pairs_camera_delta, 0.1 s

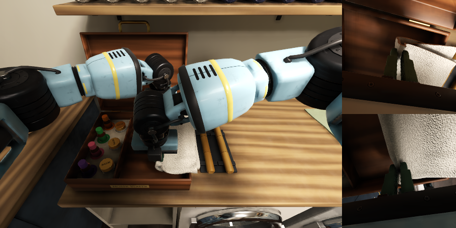R -39 133 448, 0 65 76, 100 0 0, 8. L -35 2 587, 1 65 76, 100 -2 1, 8. Base. Head 0 42. Camera 505, 0 -74 -67

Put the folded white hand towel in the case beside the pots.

R: position x=-26 y=+18 z=+16 rotation rx=+0.1 ry=-0.3 rz=+0.1 grip=-3 | L: position x=-27 y=+18 z=+17 rotation rx=-0.1 ry=-0.1 rz=+0.0 grip=-2 | base forward=+0 left=+0 turn_left=+0.0
